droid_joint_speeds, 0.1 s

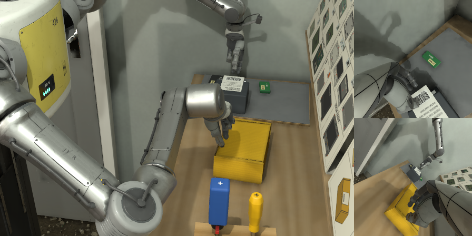R joints 51 24 -62 114 48 -60 -6, 532 147 152, 24 10 -97, -3 99 10, 14, tips 16 36 135, 26 65 135, 6 65 135, -11 44 71. L joints 49 89 -73 82 97 -64 91, 532 665 113, -3 -59 -81, -4 -80 59, 27, tips 15 -29 134, 25 -73 136, 7 -73 135, -10 -43 72. Torso joints 826. Base. Camera 612 -914 880, -16 83 -53, 98 18 -1

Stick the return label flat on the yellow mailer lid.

[0.00, 0.00, 0.00, 0.01, 0.00, 0.00, 0.01, 0.87, 0.000, 0.000, 0.000, 0.000, 0.000, 0.000, 0.000, 0.000, 0.000, 0.000, 0.000, 0.000, -0.05, -0.01, -0.02, 0.16, -0.10, 0.08, 0.18, 0.73, 0.000, 0.000, 0.000, 0.000, 0.000, 0.000, 0.000, 0.000, 0.000, 0.000, 0.000, 0.000, -0.002, 0.000, 0.000, 0.00]
